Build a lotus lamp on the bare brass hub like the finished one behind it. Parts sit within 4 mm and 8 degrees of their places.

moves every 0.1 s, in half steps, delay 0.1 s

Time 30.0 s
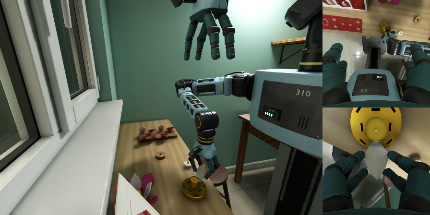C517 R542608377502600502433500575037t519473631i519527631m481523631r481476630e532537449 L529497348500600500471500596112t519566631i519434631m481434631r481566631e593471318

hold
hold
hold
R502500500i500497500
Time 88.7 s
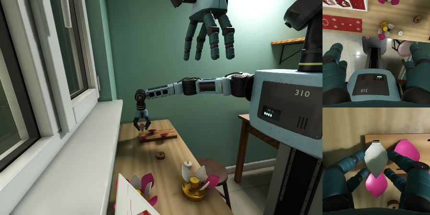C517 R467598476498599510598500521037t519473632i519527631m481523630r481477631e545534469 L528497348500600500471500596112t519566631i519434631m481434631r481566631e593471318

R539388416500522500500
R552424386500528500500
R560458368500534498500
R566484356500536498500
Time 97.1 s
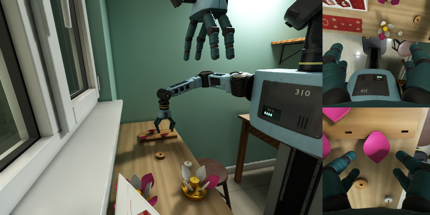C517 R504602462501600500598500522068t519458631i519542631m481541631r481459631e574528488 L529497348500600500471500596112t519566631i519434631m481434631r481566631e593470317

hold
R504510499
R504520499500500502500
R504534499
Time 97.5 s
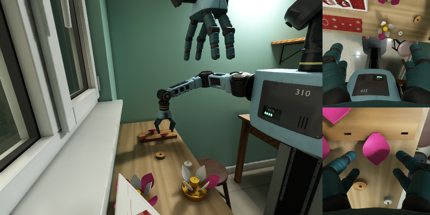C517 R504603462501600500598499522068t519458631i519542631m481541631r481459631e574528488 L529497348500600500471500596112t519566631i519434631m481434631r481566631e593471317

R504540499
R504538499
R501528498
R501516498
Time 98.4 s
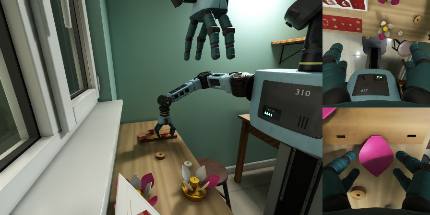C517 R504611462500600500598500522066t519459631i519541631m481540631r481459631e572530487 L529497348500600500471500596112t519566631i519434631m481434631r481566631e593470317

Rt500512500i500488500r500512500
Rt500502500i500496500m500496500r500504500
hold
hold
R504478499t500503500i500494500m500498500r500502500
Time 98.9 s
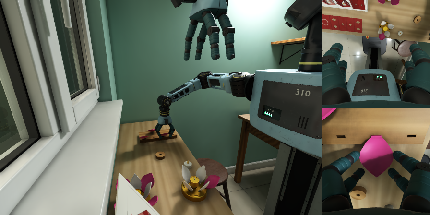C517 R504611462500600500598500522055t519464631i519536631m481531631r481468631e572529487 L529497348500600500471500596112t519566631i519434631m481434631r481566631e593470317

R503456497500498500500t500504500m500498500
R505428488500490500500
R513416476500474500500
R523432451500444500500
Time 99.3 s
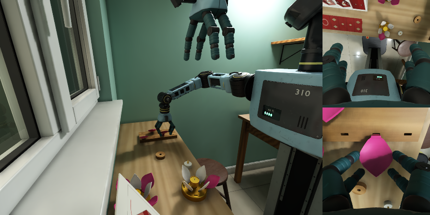C517 R505605461500600500597500524054t519465631i519535631m481530631r481470631e574528488 L529497348500600500471500596112t519566631i519434631m481434631r481566631e593470317

R533460426500412498500
R540484404500388498500
R546496392500374498500
R549498387500368498500
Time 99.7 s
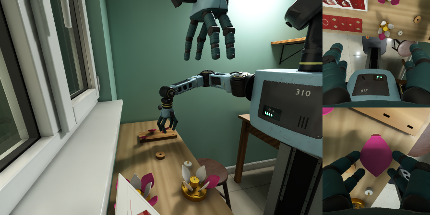C517 R510596448500600500571500571053t519466631i519535632m481530631r481470631e573528487 L529497348500600500471500596112t519566631i519434631m481434631r481566631e593471318

R551498387499368496500
R551498387500368498500
R549500387500366498500
R549500387500366498500
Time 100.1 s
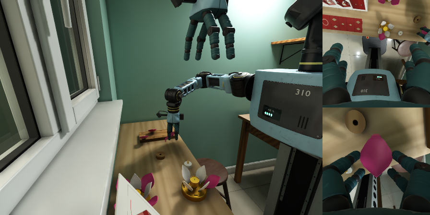C517 R518596428501600501498499600052t519466631i519534632m481530631r481470631e565531484 L529497348500600500471500596112t519566631i519434631m481434631r481566631e593471318

R548500385500366498500e430520459
R550500385500368498500
R549504389502368500500
R547524396502376500500
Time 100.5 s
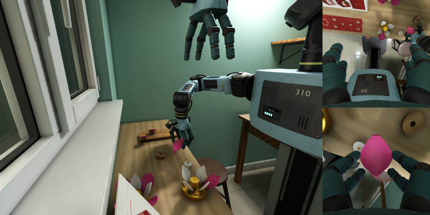C517 R525596408500600502426499568052t519466631i519534632m481530631r481470631e552535476 L529497348500600500471500596112t519566631i519434631m481434631r481566631e593471318

R543544405500388500500
R532552430500418500500
R522544455498448500500
R511528479498476500500
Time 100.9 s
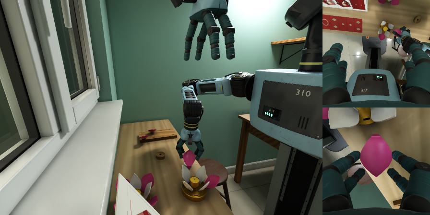C517 R531602394499600503401498516052t519466631i519534632m481530631r481470631e544540467 L529497348500600500471500596112t519566631i519434631m481434631r481566631e593471318

R506512490498490500500
R503502497
hold
hold
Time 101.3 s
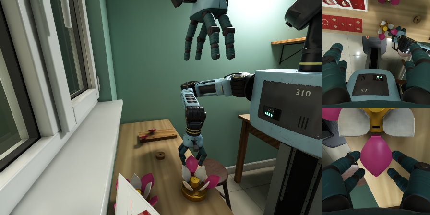C517 R532606391498600502400498504052t519466631i519534632m481530631r481470631e543541465 L529497348500600500471500596112t519566631i519434631m481434631r481566631e593471318

R502500489
R501502479498502499500
R501504479
R501504485
R502506493
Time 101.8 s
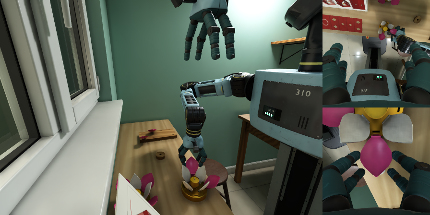C517 R532606389499600502400499505052t519466631i519534632m481530631r481470631e542542463 L529497348500600500471500596112t519566631i519434631m481434631r481566631e593471318

R501510498
R501514498
R501518498
R501516498
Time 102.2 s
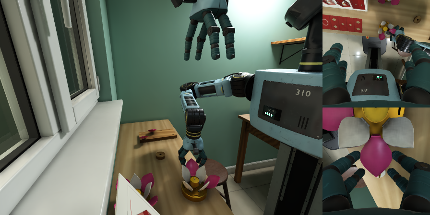C517 R532608388499600501400499505052t519466631i519534632m481530631r481470631e541543462 L529497348500600500471500596112t519566631i519434631m481434631r481566631e593471318

R503512497
R504506499
hold
R502500500
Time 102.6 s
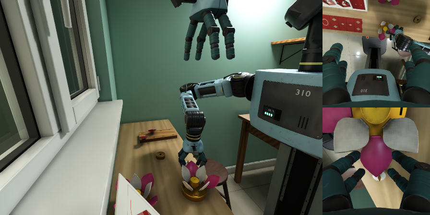C517 R532611388499600501400499505052t519466631i519534632m481530631r481470631e541544462 L529497348500600500471500596112t519566631i519434631m481434631r481566631e593471318

R502500500
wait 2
Rt500502500i500497500
Rt500501500i500499500
Rt500498500i500502500m500502500r500498500
Rt500496500i500504500m500505500r500495500
Rt500492500i500507500m500511500r500489500
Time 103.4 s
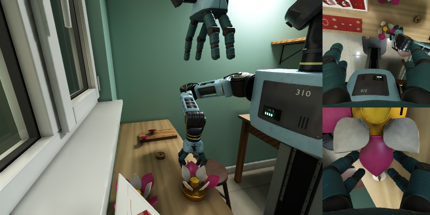C517 R532611388499600501400499505056t519464631i519537632m481530631r481470631e541544462 L529497348500600500471500596112t519566631i519434631m481434631r481566631e593471318

Rr500490500
Rt500497499i500503499
Ri500500499m500504500
Rt500501500
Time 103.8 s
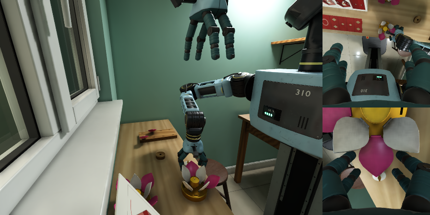C517 R532611388499600501400499505068t519458631i519542631m481540631r481459631e541544462 L529497348500600500471500596112t519566631i519434631m481434631r481566631e593471318

R502496500
R500476500e496482501
R499444502500504502500e497474505
R487430514500520502500e504468516
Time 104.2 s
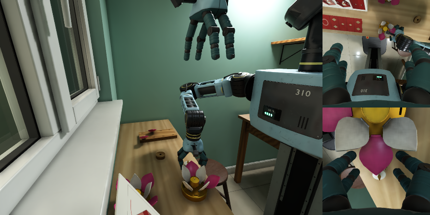C517 R532609388499600501400499505067t519458631i519541631m481541631r481459631e541543462 L529497348500600500471500596112t519566631i519434631m481434631r481566631e593471318

R471438534500544500500
R448458556500572500500
R428478577500600500500
R416492593500616500500
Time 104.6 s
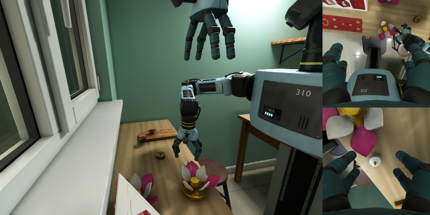C517 R526599395499600501406499534067t519458631i519541631m481541631r481459631e544538467 L529497348500600500471500596112t519566631i519434631m481434631r481566631e593471318

R409498598500624500500
R407498601500628500500
R407498601500628502500
R407498601500628502500
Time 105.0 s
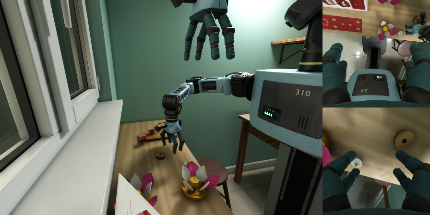C517 R508599414501600500464500593067t519458631i519541631m481541631r481459631e552535476 L529497348500600500471500596112t519566631i519434631m481434631r481566631e593471318

R407500601502628501500
R407498601502628501500
R407498601502628501500
R407498601503628503500e485498487
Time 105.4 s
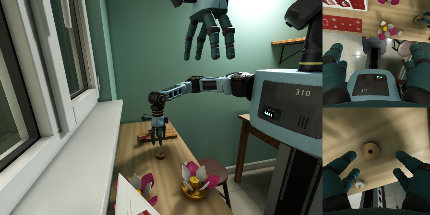C517 R492599433502600500539499592067t519458631i519541631m481541631r481459631e553535476 L529497348500600500471500596112t519566631i519434631m481434631r481566631e593470318

R409500600503628503500e477498481
R416502593503620503500
R425506582503604503500
R444510559502578501500
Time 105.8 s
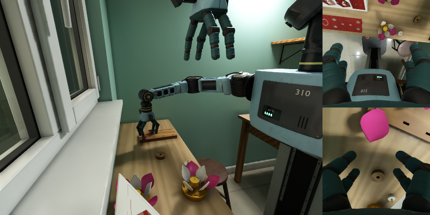C517 R477599450501600499591499542067t519458631i519541631m481541631r481459631e549535473 L529497348500600500471500596112t519566631i519434631m481434631r481566631e593471317

R467514535502546501500
R487514514502522501500
hold
hold
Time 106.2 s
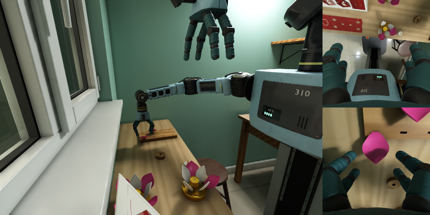C517 R472602454501600500597499522067t519458631i519541631m481541631r481459631e546536470 L529497348500600500471500596112t519566631i519434631m481434631r481566631e593470317

R502500500500500502500
hold
hold
R501508498
R501520498
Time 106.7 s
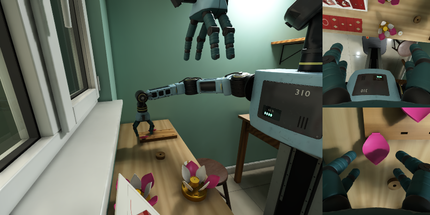C517 R472602454500600500597500522067t519458631i519541631m481541631r481459631e547537470 L529497348500600500471500596112t519566631i519434631m481434631r481566631e593471317

R502534500
R502540500
R502536500
R502528500
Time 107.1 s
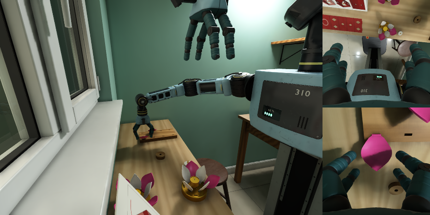C517 R472608454501600500597499522067t519458631i519541631m481541631r481459631e546538469 L529497348500600500471500596112t519566631i519434631m481434631r481566631e593471317

hold
R503506497
hold
hold
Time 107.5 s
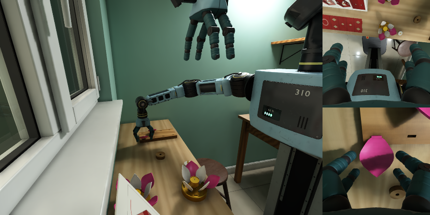C517 R472611454500600500597500522067t519458631i519541631m481541631r481459631e546539469 L529497348500600500471500596112t519566631i519434631m481434631r481566631e593471317

hold
Rt500505500i500494500m500494500r500506500
Rt500512500i500488500m500487500r500512500
Ri500488500r500512500
Rt500501500i500497500m500497500r500503500
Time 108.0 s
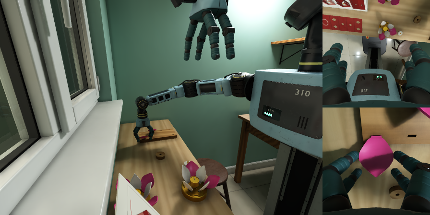C517 R472611454500600500597500522055t519464631i519536631m481534631r481466631e546539469 L529497348500600500471500596112t519566631i519434631m481434631r481566631e593471317

Rt500500499i500497500m500501500r500499500
Rm500502500r500498500
Rt500504500i500494500m500498500r500502500
hold
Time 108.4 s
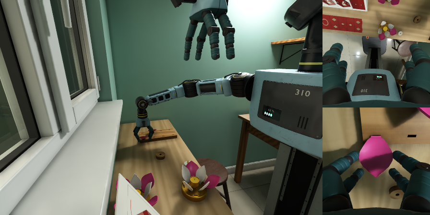C517 R472611454500600500597500522054t519465631i519535631m481531631r481469631e546539469 L529497348500600500471500596112t519566631i519434631m481434631r481566631e593471317

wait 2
Ri500495499
R504486499
R504468499
R505434495
R507398488500502500500
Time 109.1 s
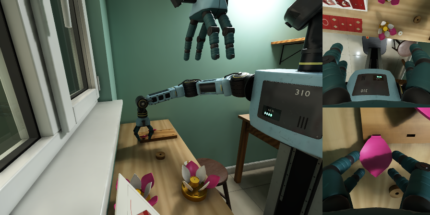C517 R472608454500600500597500522053t519465631i519534631m481530631r481470631e546538470 L528497348500600500471500596112t519566631i519434631m481434631r481566631e593471317

R520378464500504500500
R539380431500506500500
R558406399500506500500
R571444376500508498500
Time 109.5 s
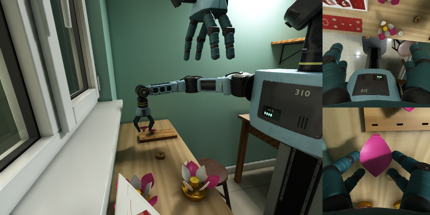C517 R476589447499600500598501520052t519465631i519534631m481530631r481470631e549533473 L529497348500600500471500596112t519566631i519434631m481434631r481566631e593471317

R577476362500510498500
R580492355498510499500e481500482
R581498352498510499500e475500475
R581500352497510497500
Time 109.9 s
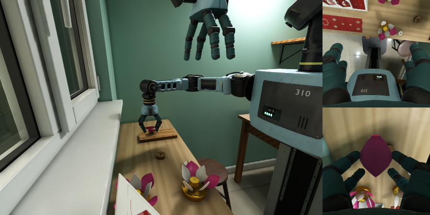C517 R488584423499600500599501515052t519465631i519534631m481530631r481470631e547533471 L529497348500600500471500596112t519566631i519434631m481434631r481566631e593471318

R583500352497510497500
R583500352497510497500
R583500352498510499500
R581500352498510499500
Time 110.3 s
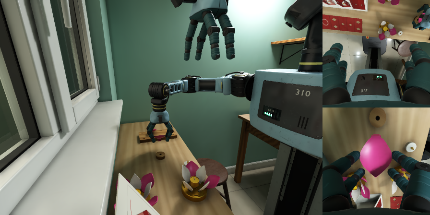C517 R501584398500600499600500509052t519465631i519534631m481530631r481470631e539534462 L529497348500600500471500596112t519566631i519434631m481434631r481566631e593471318

R581498352498510499500
R581498352498510499500
R581500352498510499500e458504387
R583500352496510499500e466502379
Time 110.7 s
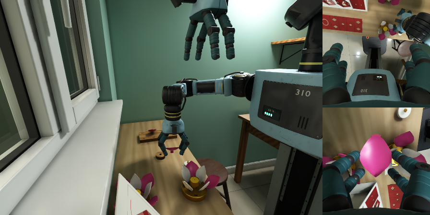C517 R514584372500600499600500502052t519465631i519534631m481530631r481470631e530536444 L529497348500600500471500596112t519566631i519434631m481434631r481566631e593471318

R579516361496510499500e477510374
R572542373498508500500
R558574399498506500500
R540600435
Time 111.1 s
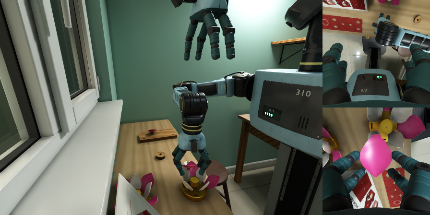C517 R526588349500600498600500497052t519465631i519534631m481530631r481470631e527539424 L529497348500600500471500596112t519566631i519434631m481434631r481566631e593471318

R521602466
R509582487498502500500
R505550497
R504524499
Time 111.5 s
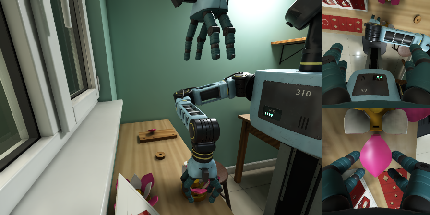C517 R530604342500600498600500496052t519466631i519534631m481530631r481470631e529546420 L529497348500600500471500596112t519566631i519434631m481434631r481566631e593471318

hold
hold
hold
hold
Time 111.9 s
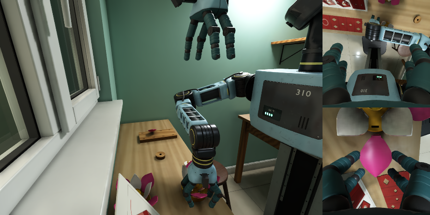C517 R530606342500600497600500495052t519466631i519534631m481530631r481470631e529546420 L529497348500600500471500596112t519566631i519434631m481434631r481566631e593471318

R501502512
R501504520499498502500
R501504522
R503504514
R502508508
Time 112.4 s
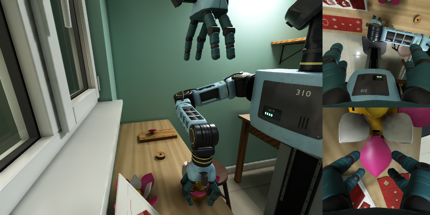C517 R530607345499600497600501496052t519466631i519534631m481530631r481470631e529547423 L529497348500600500471500596112t519566631i519434631m481434631r481566631e593471318

R502510501
R502516500
R502518500
R502516501
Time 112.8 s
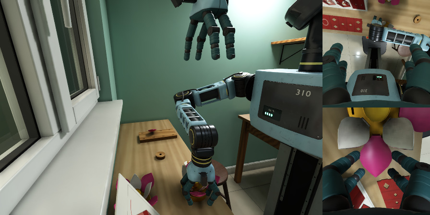C517 R530609346499600497600501496052t519466631i519534631m481530631r481470631e529548423 L529497348500600500471500596112t519566631i519434631m481434631r481566631e593471318

R502512501
hold
R502504500
hold
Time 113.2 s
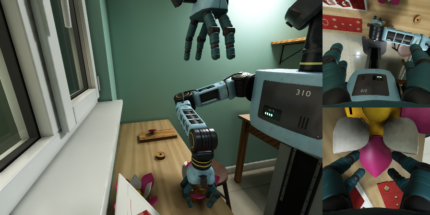C517 R530611346499600497600501496052t519465631i519534631m481530631r481470631e529548424 L529497348500600500471500596112t519566631i519434631m481434631r481566631e593471318

hold
hold
R502502501
R500502502498502500500
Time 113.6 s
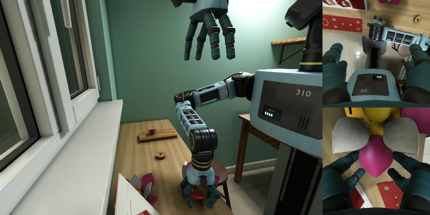C517 R530611346499600497600501496054t519465632i519535631m481530631r481470631e529548423 L529497348500600500471500596112t519566631i519434631m481434631r481566631e593471318

hold
R502502500
hold
hold
